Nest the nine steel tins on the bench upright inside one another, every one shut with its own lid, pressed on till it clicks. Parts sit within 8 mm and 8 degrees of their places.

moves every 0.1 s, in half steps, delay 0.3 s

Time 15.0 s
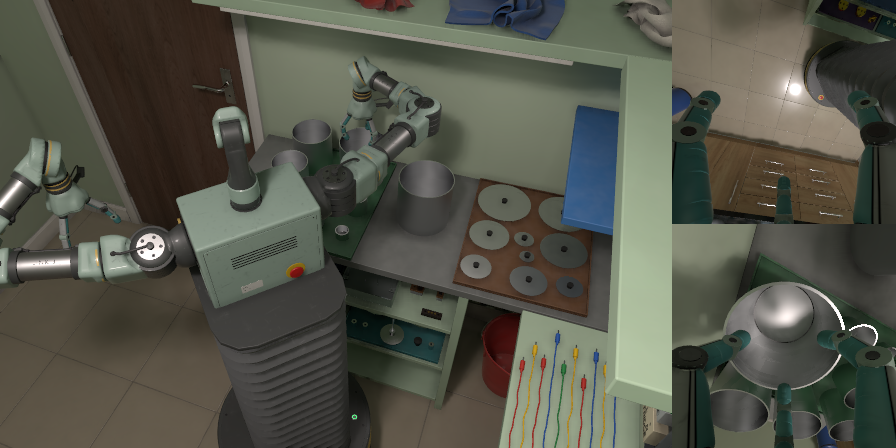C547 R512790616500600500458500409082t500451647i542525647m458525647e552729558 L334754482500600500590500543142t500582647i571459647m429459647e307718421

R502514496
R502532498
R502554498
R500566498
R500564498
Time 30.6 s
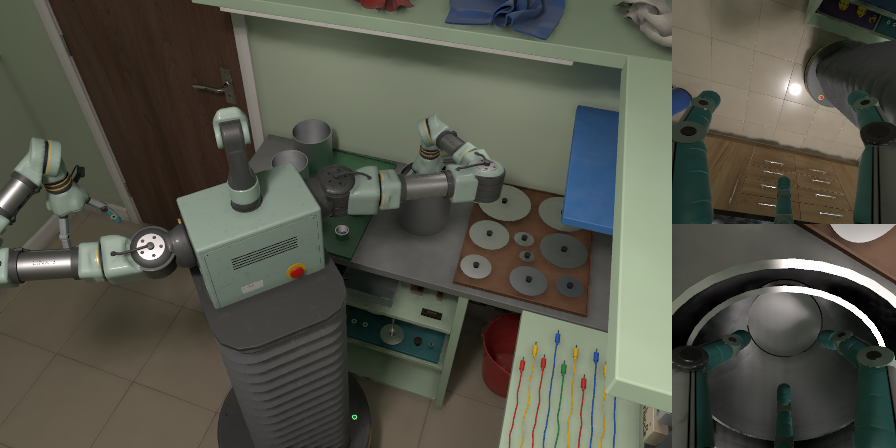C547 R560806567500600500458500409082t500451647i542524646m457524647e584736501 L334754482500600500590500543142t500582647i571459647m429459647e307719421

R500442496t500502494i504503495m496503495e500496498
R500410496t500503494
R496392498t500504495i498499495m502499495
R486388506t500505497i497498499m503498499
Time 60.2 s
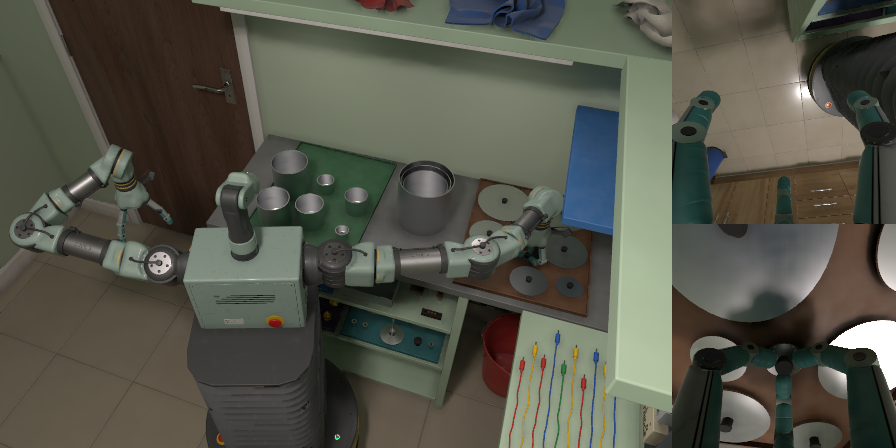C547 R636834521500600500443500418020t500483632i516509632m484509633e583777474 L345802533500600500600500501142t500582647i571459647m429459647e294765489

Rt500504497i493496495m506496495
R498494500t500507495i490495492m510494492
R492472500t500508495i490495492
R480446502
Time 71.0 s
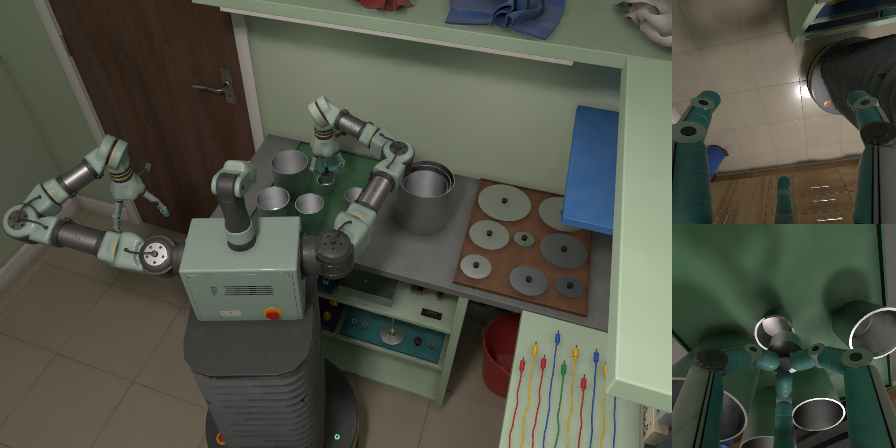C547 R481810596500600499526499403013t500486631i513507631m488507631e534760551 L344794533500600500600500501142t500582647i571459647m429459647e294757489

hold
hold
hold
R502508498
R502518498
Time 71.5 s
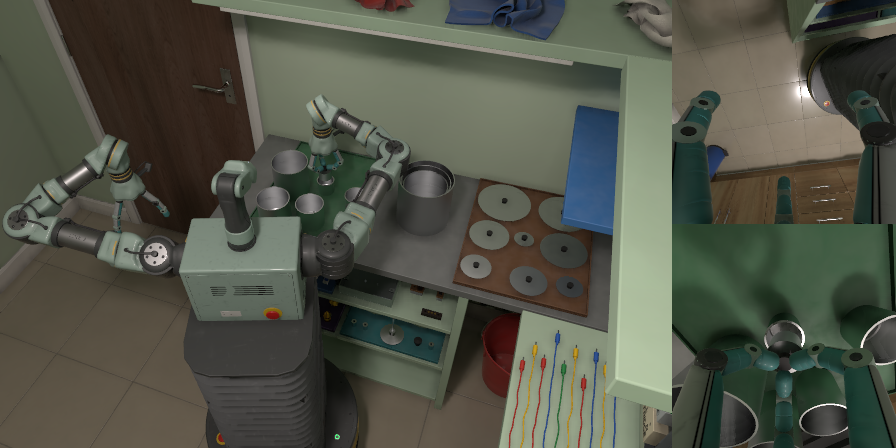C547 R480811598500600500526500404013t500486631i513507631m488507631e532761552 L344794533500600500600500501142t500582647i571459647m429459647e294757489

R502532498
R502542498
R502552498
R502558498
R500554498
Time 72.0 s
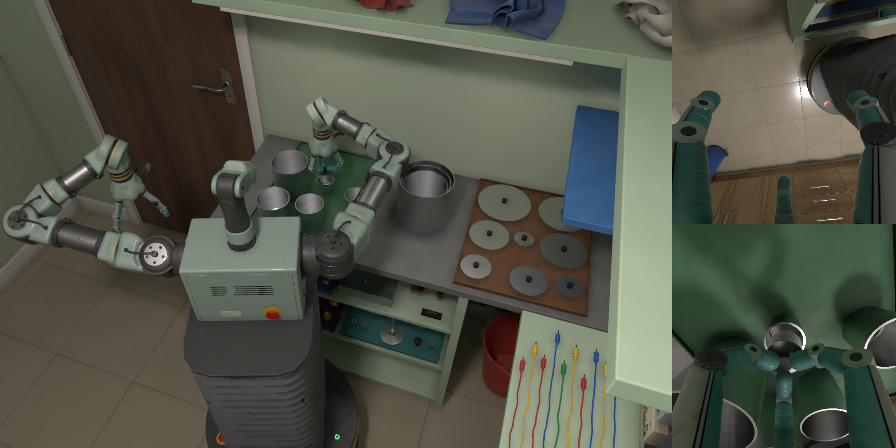C547 R480813599500600500526500404013t500486631i513507631m488507631e532762552 L344794533500600500600500501142t500582647i571459647m429459647e294757489

R500544498i494497497m507497496
Rt500501499i498499499m502499499
R502508498t500499500i501500500m499500500
Rt500497500i502501500m498501500
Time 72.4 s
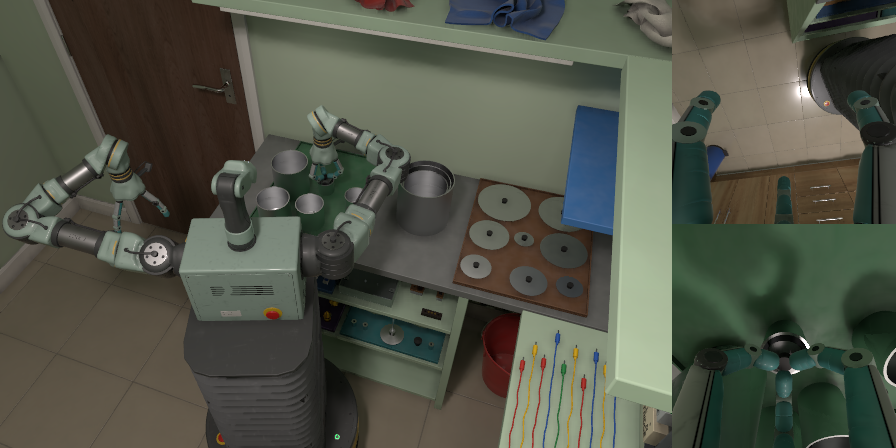C547 R480822599500600500526500404013t500486631i513507631m488507631e533768552 L344794533500600500600500501142t500582647i571459647m429459647e294757489

Rt500496500i503502500m496502500
Ri503502500
Rt500497501
Rt500497501i502501500
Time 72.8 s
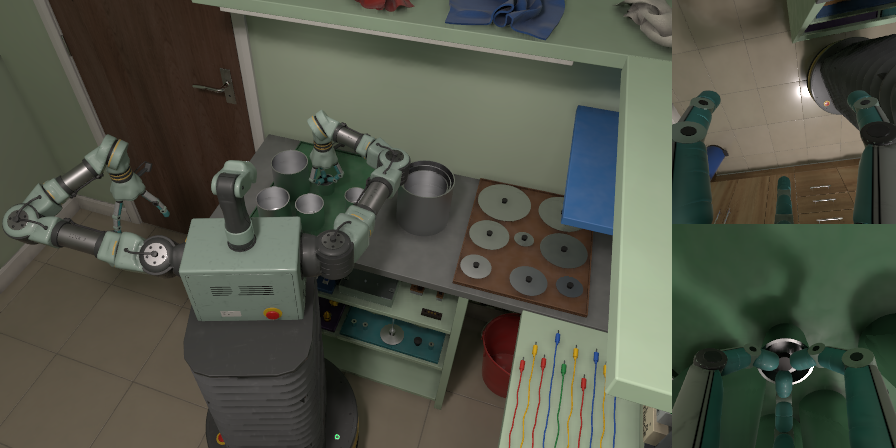C547 R480825599500600500526500404014t500485631i514508631m487507631e533770552 L344794533500600500600500501142t500582647i571459647m429459647e294757489

Ri502501501m498501501
R504488498t500496502i503502501m497502501
R508468498m497502501
R520438496
R540408492i500500501
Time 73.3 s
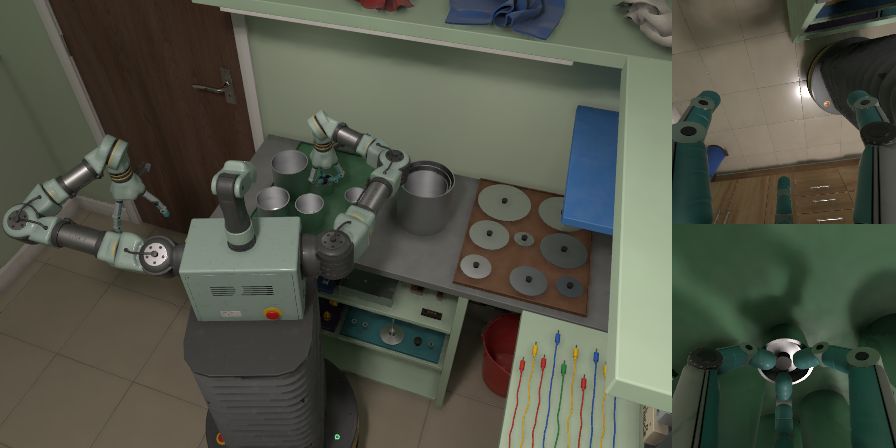C547 R480825599500600500526500404021t500482630i517509630m485509630e533770552 L344794533500600500600500501142t500582647i571459647m429459647e294757489

R562392491m499500501
R582386487e544436468
R596388487i500500501m499501501
R606396485
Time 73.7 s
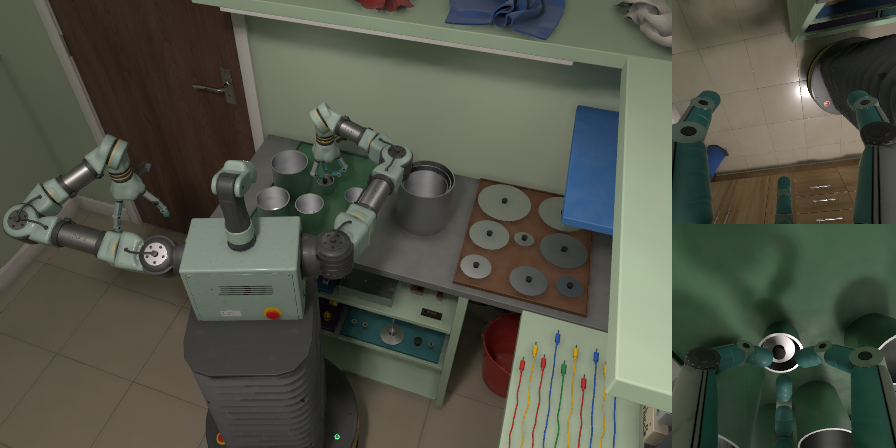C547 R483816598500600500526500404027t500478632i519511632m482510631e534765551 L344794533500600500600500501142t500582647i571459647m429459647e294757489

R614404485
R622416483
R630428483
R636442481
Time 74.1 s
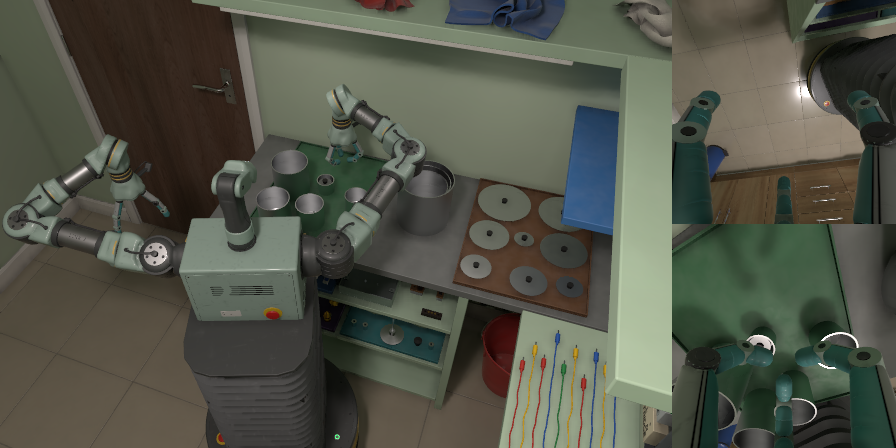C547 R498799597500600500526500404027t500478632i519511633m481511632e542755545 L344794533500600500600500501142t500582647i571459647m429459647e294757489

R640458481
R642474481
R632486481
R616496485
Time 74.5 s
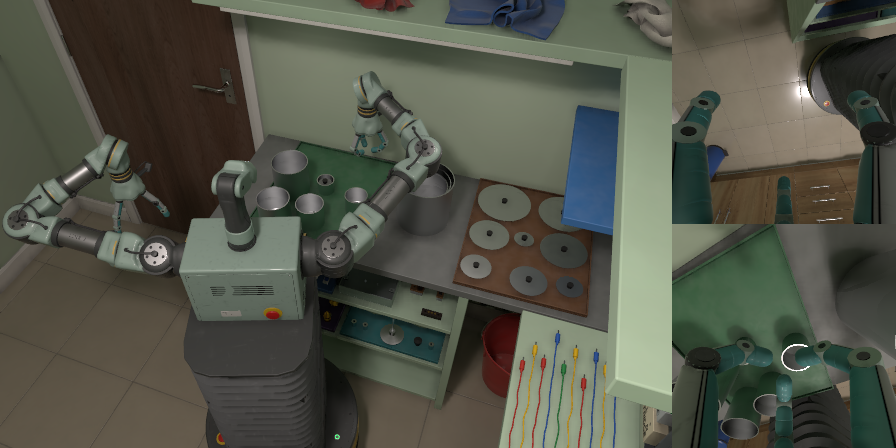C547 R518788594500600500526500404028t500478632i519511633m481511632e551747536 L344794533500600500600500501142t500582647i571459647m429459647e294757489

R584500487
R550502492
hold
hold
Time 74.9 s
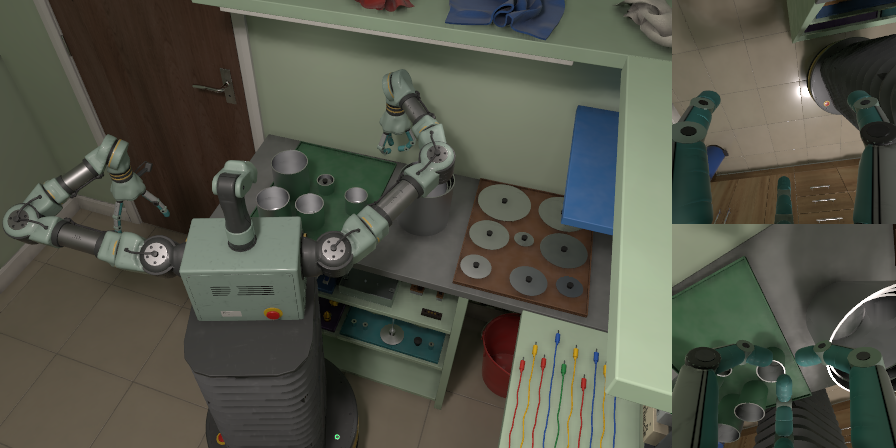C547 R538786592499600500526500404028t500478632i519511633m481511632e559745528 L344794533500600500600500501142t500582647i571459647m429459647e294757489

hold
hold
hold
hold
hold
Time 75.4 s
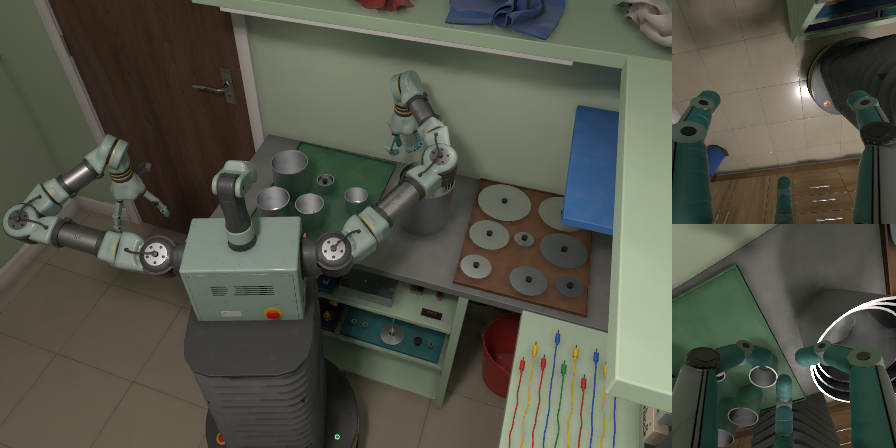C547 R542787592500600500526500404028t500478632i519511633m481511632e561745525 L344794533500600500600500501142t500582647i571459647m429459647e294757489

R498496498
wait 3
B500499500
B497491500
B492477501
B487463502
B485457502
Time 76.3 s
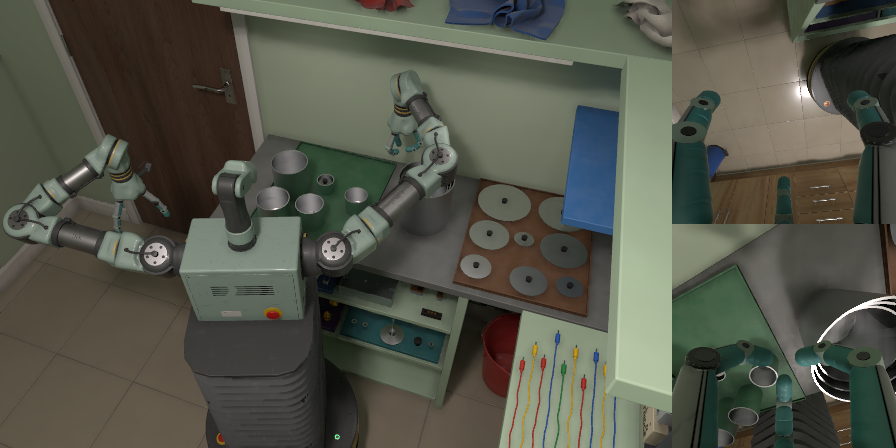C547 R542786592500600500526500404028t500478632i519511633m481511632e561745526 L344794533500600500600500501142t500582647i571459647m429459647e294757489

B486462502
B491477501
hold
hold
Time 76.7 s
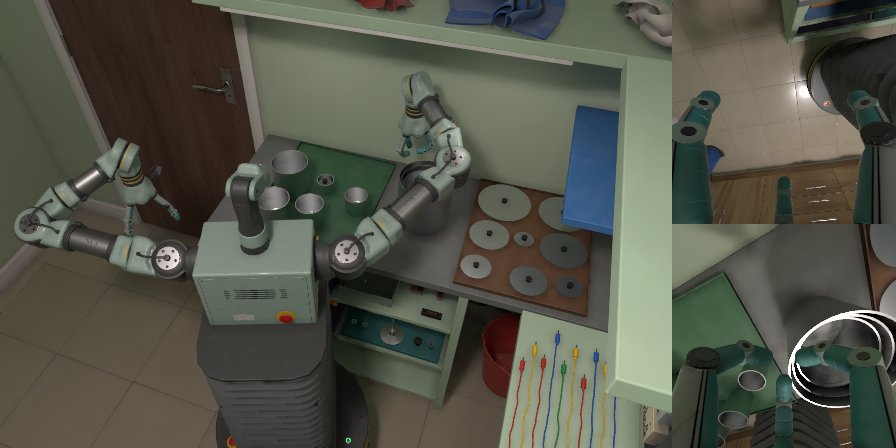C547 R553786588500600500527500404028t500478632i519511633m481511632e573745521 L356794528500600500600500502142t500582647i571459647m429459647e306757484

hold
hold
hold
hold
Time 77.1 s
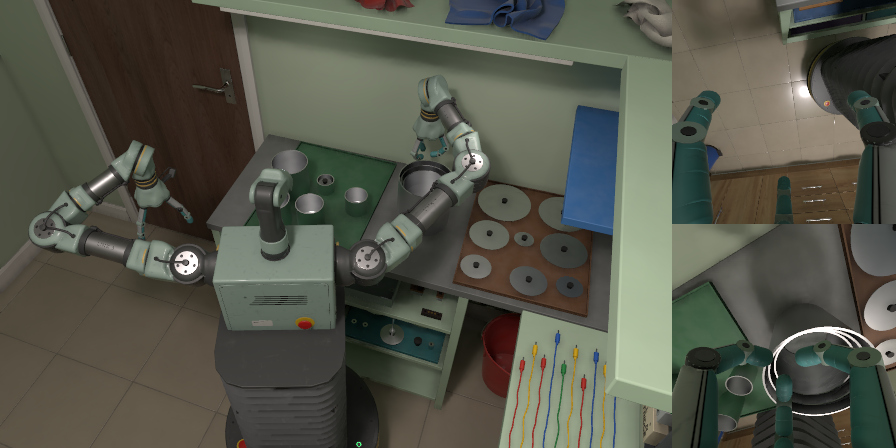C547 R559786586500600500527500404028t500478632i519511633m481511632e577745521 L362794526500600500600500502142t500582647i571459647m429459647e312757481

hold
hold
hold
hold
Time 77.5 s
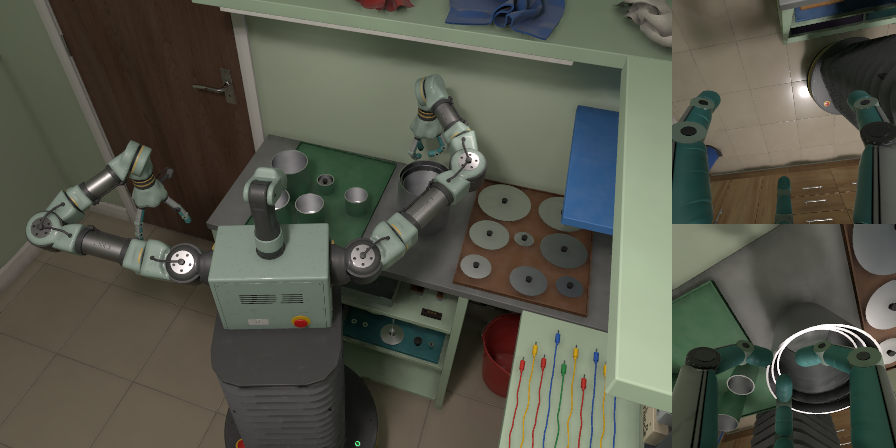C547 R559787586500600500527500404028t500478632i519511633m481511632e578745520 L362793526500600500600500502142t500582647i571459647m429459647e312757482

hold
hold
R528498494
R556498495
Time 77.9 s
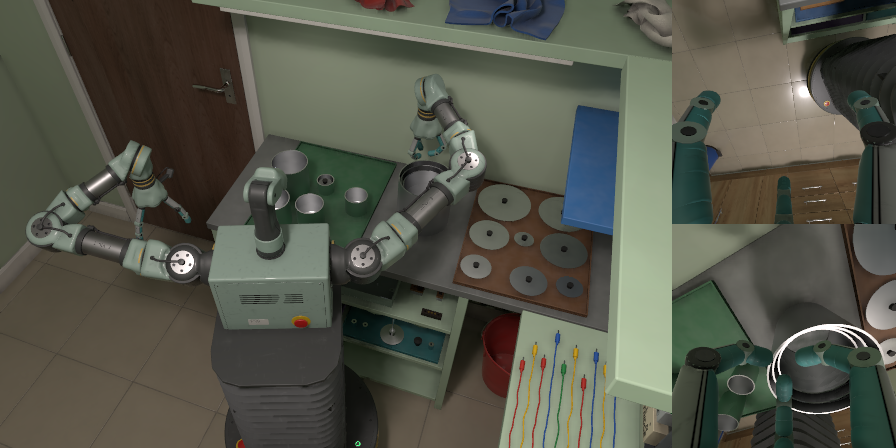C547 R559786586500600500527500404028t500478632i519511633m481511632e578745520 L362794526500600500600500502142t500582647i571459647m429459647e312757482

R598500491
R626504487
R644514481
R648524477
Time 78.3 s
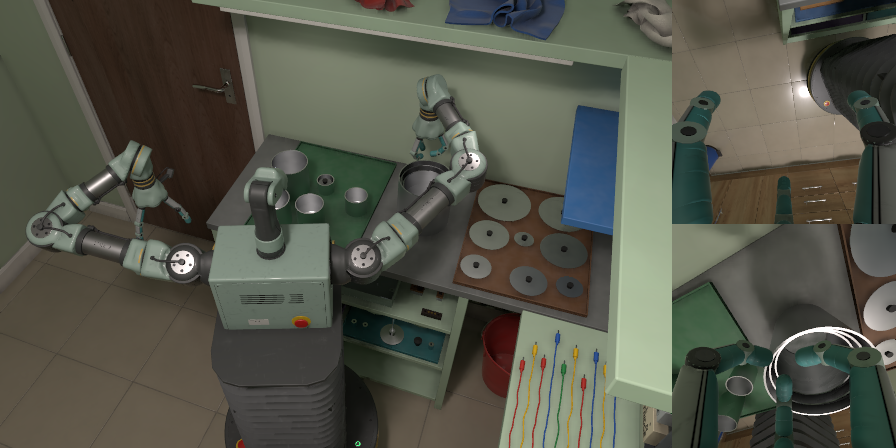C547 R562787586500600500527500404028t500478632i519511633m481511632e578745519 L362794526500600500600500502142t500582647i571459647m429459647e312757482

R646540471
R638556465
R630570457
R622578451
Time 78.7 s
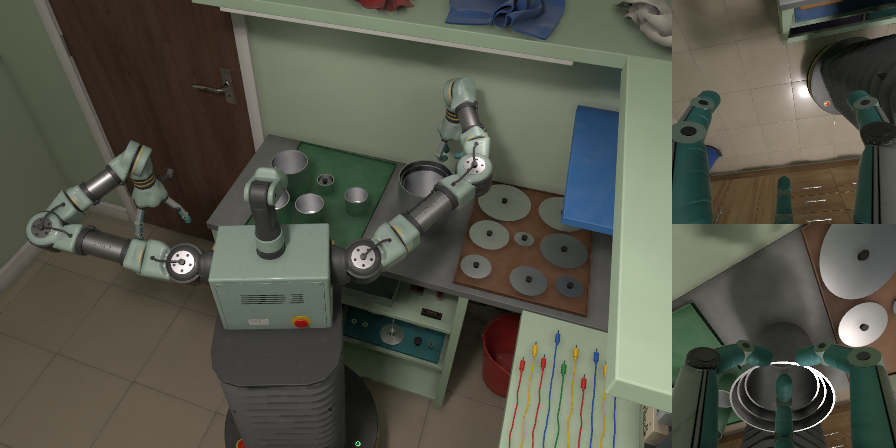C547 R582788584499600500527500404028t500478632i519511633m481511632e582746515 L362794526500600500600500502142t500582647i571459647m429459647e312757482

R615584439
R607588431
R597588419
R589584409
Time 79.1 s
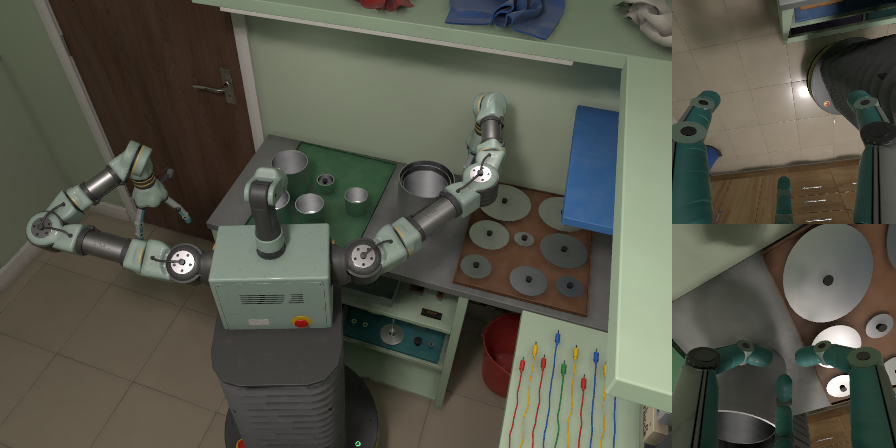C547 R603798578499600500527500404028t500478632i519511633m481511632e586751511 L362794526500600500600500502142t500582647i571459647m429459647e312757482

R583576397
R579568387
R575560381
R569552379
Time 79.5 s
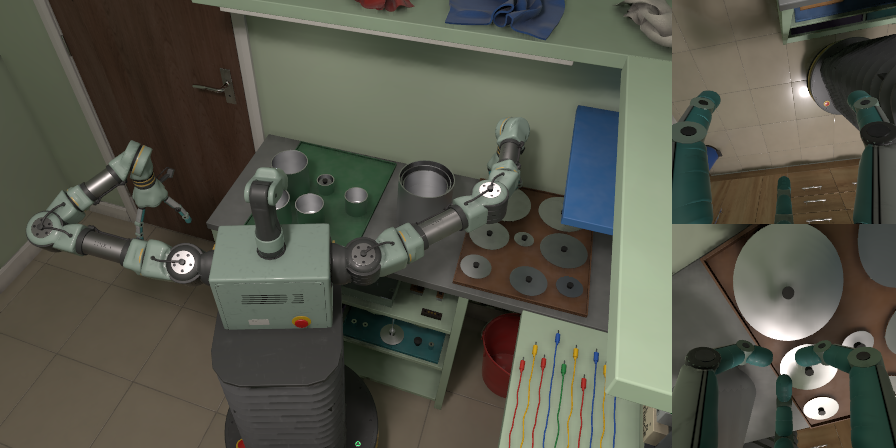C547 R619813567499600500527500404028t500478632i519511633m481511632e592759502 L362794526500600500600500502142t500582647i571459647m429459647e312757482

R557542393
R545530412
R527516444
R512506470
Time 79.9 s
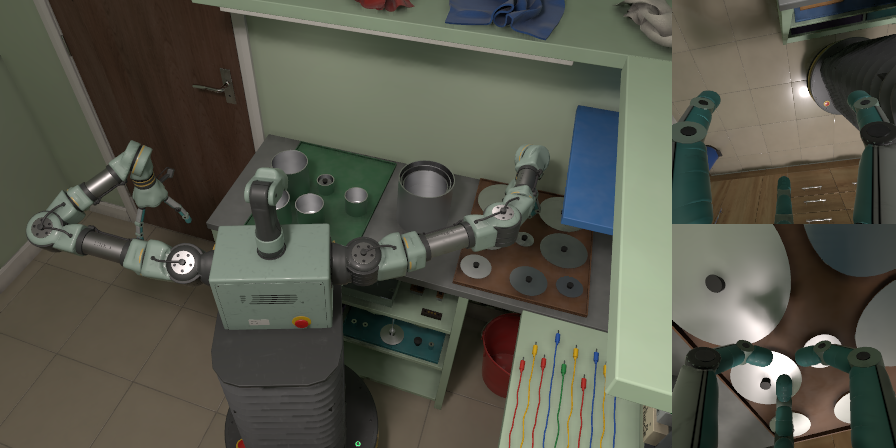C547 R632823550500600500527500404028t500478632i519511633m481511632e598765488 L362794526500600500600500502142t500582647i571459647m429459647e312757482

hold
hold
hold
hold
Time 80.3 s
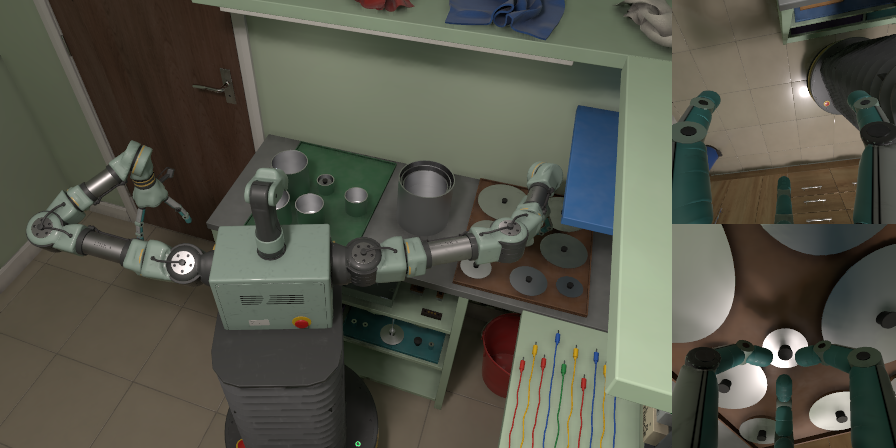C547 R638827539500600500527500404028t500478632i519511633m481511632e599767479 L362794526500600500600500502142t500582647i571459647m429459647e312757482

hold
hold
R498496500
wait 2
R496512498
R496528498
R496536498
R498534498t500504500i496498500m503498500
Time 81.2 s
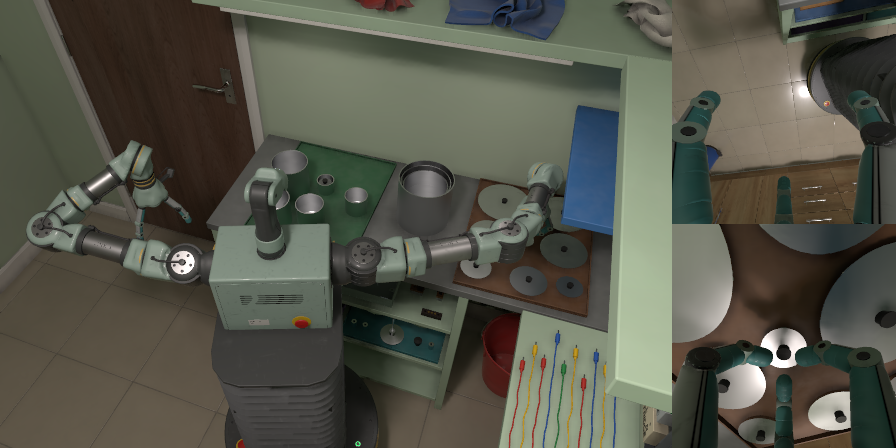C547 R638828539500600500527500404028t500478632i519511633m481511632e600767479 L362794526500600500600500502142t500582647i571459647m429459647e312757482

R498522498t500505500m504498500
Ri496497500m504498500
R498502498t500503500i496497500m504498500
Rt500503500i496497500m504498500
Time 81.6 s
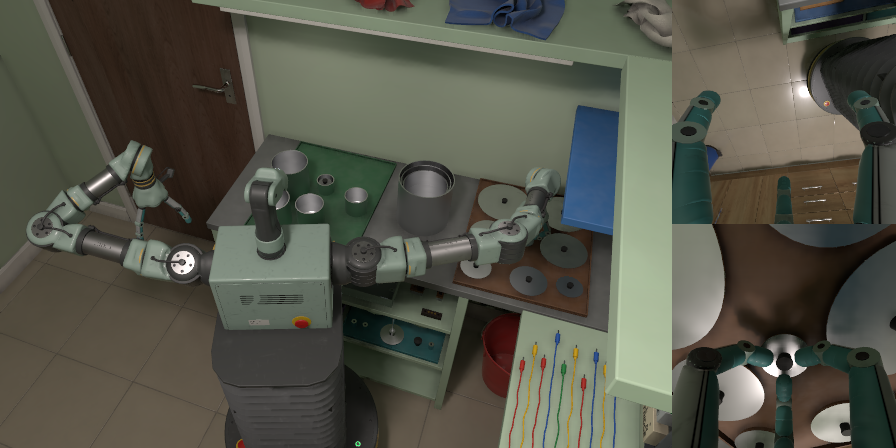C547 R637833539500600500527500404024t500480632i517510633m482510632e600768479 L362794526500600500600500502142t500582647i571459647m429459647e312757482

Rt500503501i498499500m504497501
Rt500500499i497499498m502499499
Rt500504496i492496494m506496494
Rt500507494i488494491m510494491
R498484502t500505497i491495494m508496494
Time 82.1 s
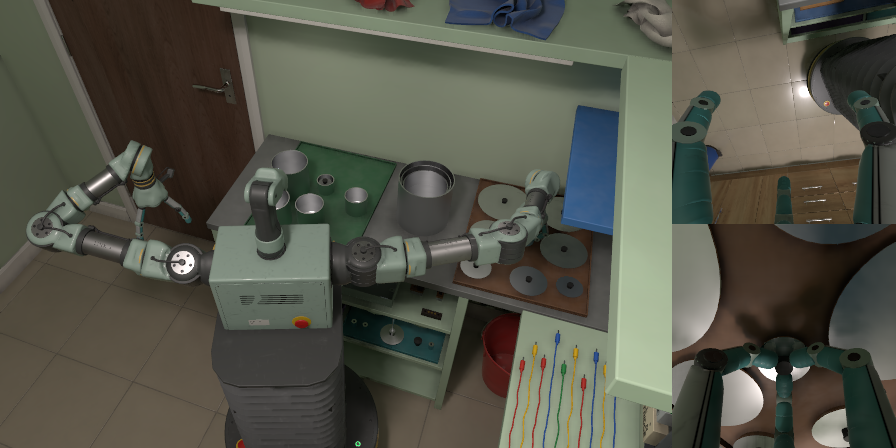C547 R637834538500600500527500404016t500484633i514507633m486508633e600768479 L362794526500600500600500502142t500582647i571459647m429459647e312757482

R496462508
R488432524i493496496
R478408546
R463394568m507496496
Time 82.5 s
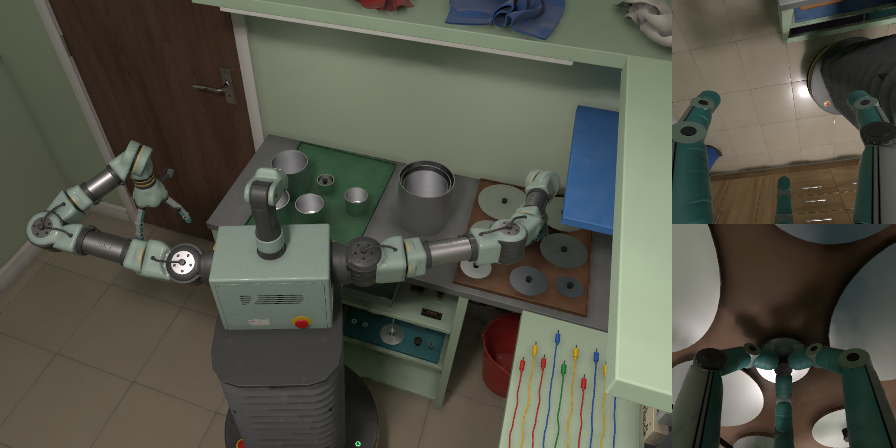C547 R637834539500600500527500404014t500485631i512507632m487507631e599768479 L362794526500600500600500502142t500582647i571459647m429459647e312757482

R449392586
R435398595
R425406599
R415416599
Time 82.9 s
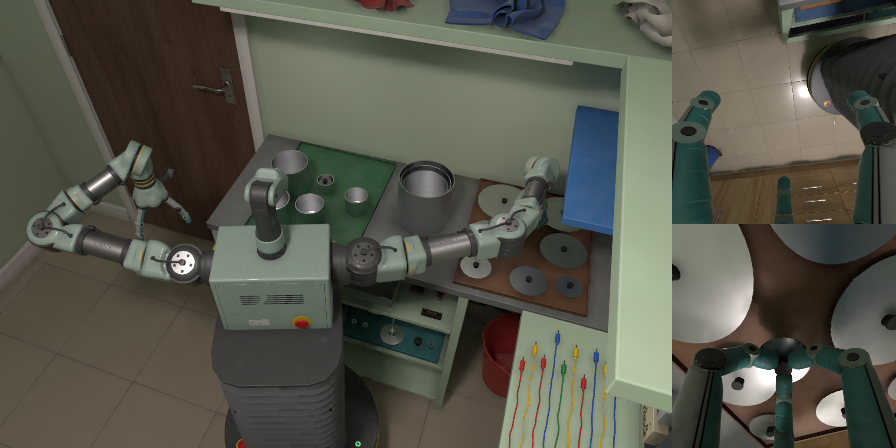C547 R635823544500600500527500404014t500485631i513506632m487508631e599766484 L362794526500600500600500502142t500582647i571459647m429459647e312757482

R409422599
R401430597
R395436595
R387442589
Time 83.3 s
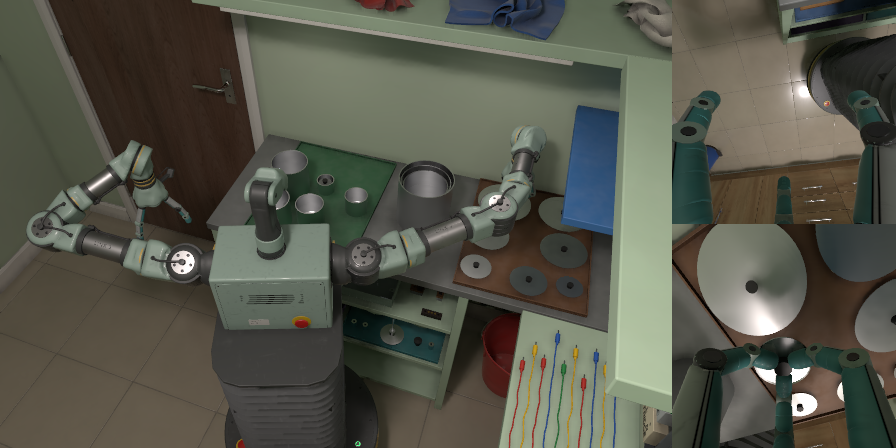C547 R625808560500600500527500404014t500485631i513506632m487508631e594759497 L362794526500600500600500502142t500582647i571459647m429459647e312757482

R381446583
R375448575
R369450567
R364454553
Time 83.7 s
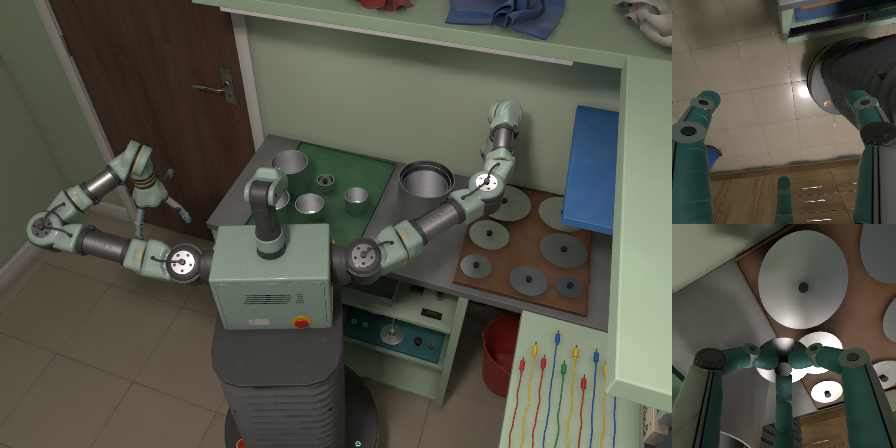C547 R609798575500600500527500404014t500485631i513506632m487508631e587753509 L362794526500600500600500502142t500582647i571459647m429459647e312757482

R358458541
R352464525
R348470513
R348480503
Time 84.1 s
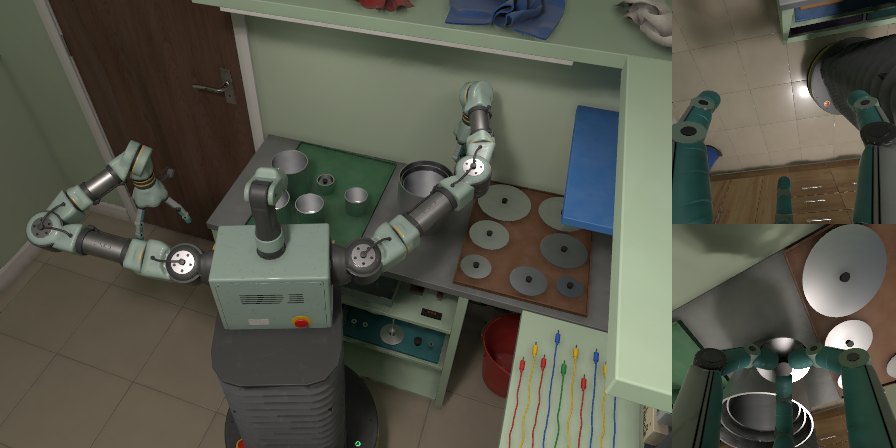C547 R589791587500600500527500404014t500485631i513506632m487508631e580748518 L362794526500600500600500502142t500582647i571459647m429459647e312757482

R348490497
R348500493
R346510493
R348522497
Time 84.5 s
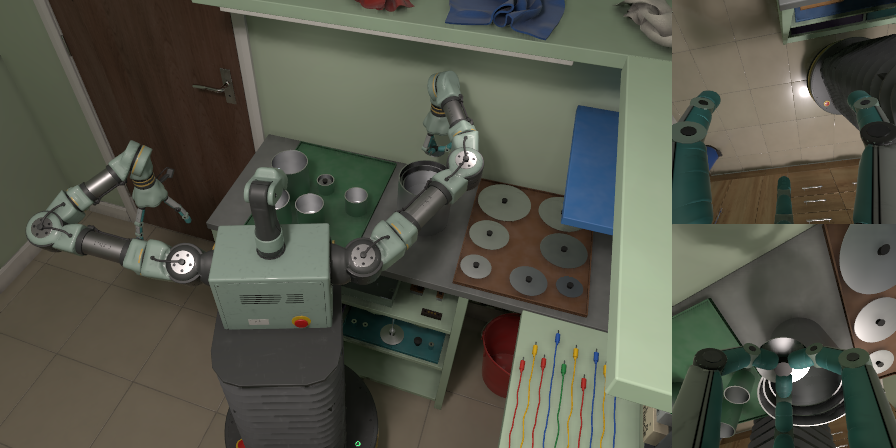C547 R566786590500600500527500404014t500485631i513506632m487508631e576745522 L362794526500600500600500502142t500582647i571459647m429459647e312757482

R350532501
R354544507
R358552513
R360558517
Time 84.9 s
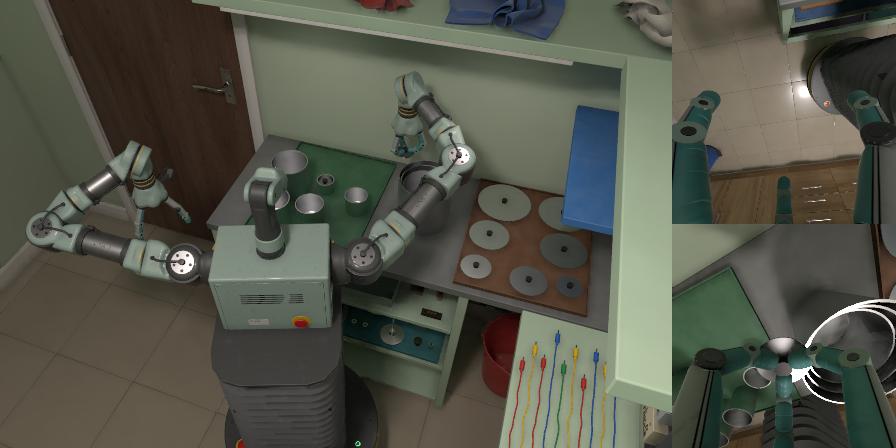C547 R542787590500600500527500404014t500485631i513506632m487508631e571747528 L362794526500600500600500502142t500582647i571459647m429459647e312757482

R364562521
R366566521
R368572523
R370574523
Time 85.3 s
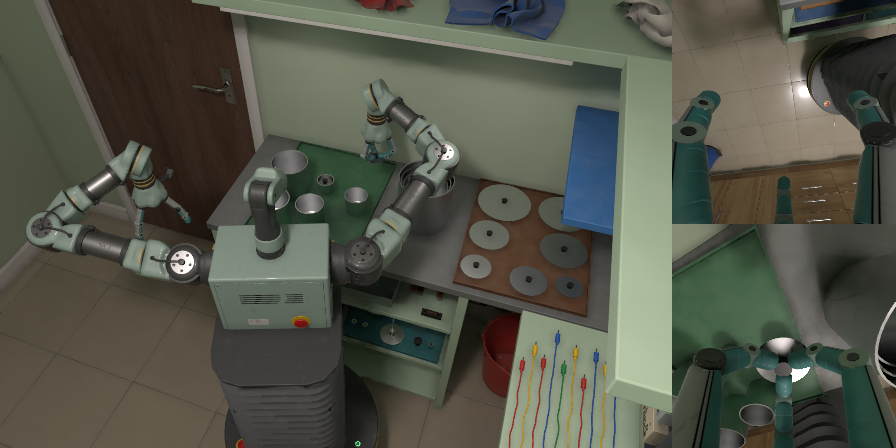C547 R520795592500600500527500404014t500485631i513506632m487508631e562751537 L362794526500600500600500502142t500582647i571459647m429459647e312757482

R372576523
R386568519
R404558513
R434540507
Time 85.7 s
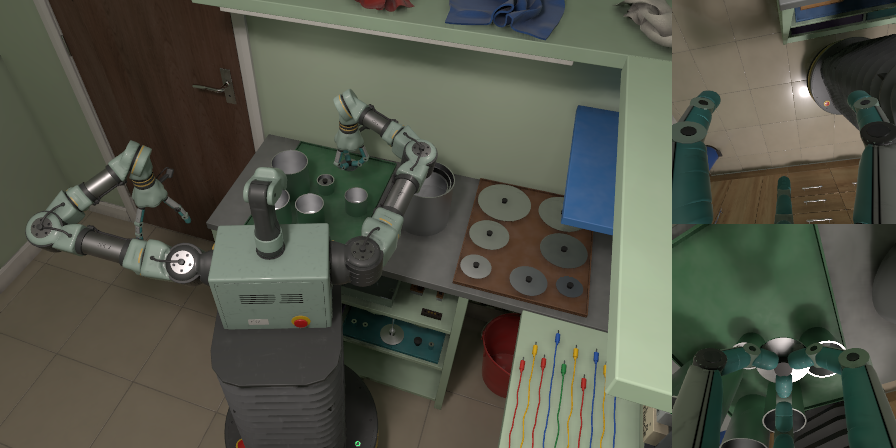C547 R498806595500600500527500404014t500485631i513506632m487508631e548758547 L362794526500600500600500502142t500582647i571459647m429459647e312757482

R464522502
R486508500
hold
hold
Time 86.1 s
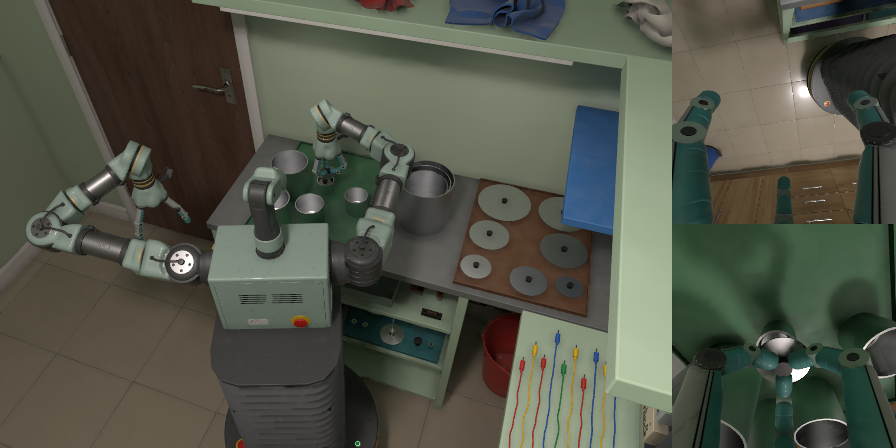C547 R482816598500600500527500404014t500485631i513506632m487508631e535765552 L361794526500600500600500502142t500582647i571459647m429459647e312757482

hold
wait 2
R504498498
R506498498
hold
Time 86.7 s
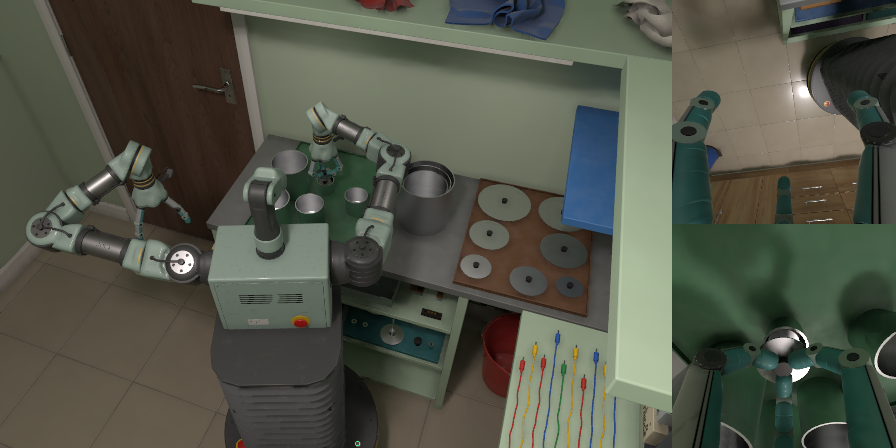C547 R480817599500600500527500404014t500485631i513506632m487508631e533766553 L361794526500600500600500502142t500582647i571459647m429459647e312757482

hold
hold
hold
R502512496
R504526496
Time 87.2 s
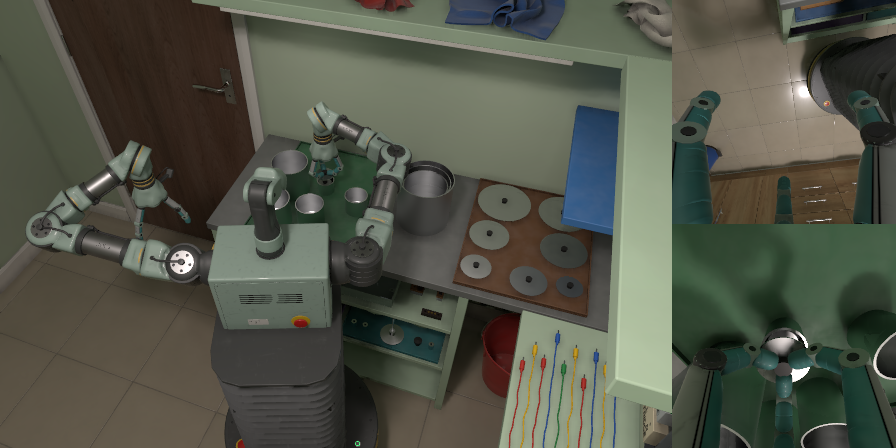C547 R480817599500600500527500404014t500485631i513506632m487508631e534766553 L362794526500600500600500502142t500582647i571459647m429459647e312757482

R504536496
R504538496e496534502
R502536496
R500532496
R502524498
